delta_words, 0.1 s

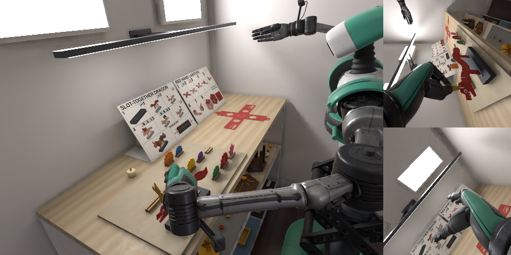R 313 88 1171, -99 14 -8, -7 2 100, 96, tips 15 -12 123, 21 106 124, 4 106 125, -13 107 122, -28 104 102. L -97 403 454, -61 64 47, -51 13 -85, 0, tips 15 -38 124, 17 -51 126, 7 -44 65, -10 -42 57, -22 -41 52. Base. Camera 580, -4 43 90, 100 10 0

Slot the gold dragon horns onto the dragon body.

R right 0 L left 1 down 10 open 1t502492498i502507497m500500500r500501501l501500500 B500500500
